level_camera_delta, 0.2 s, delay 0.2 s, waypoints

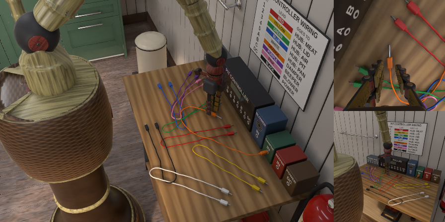R 166 1054 1053, 0 100 -1, -60 -1 -80, 28. Base. Camera 1088, -2 71 70, 100 3 0

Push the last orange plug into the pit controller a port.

R499509498500500500472 B500500500
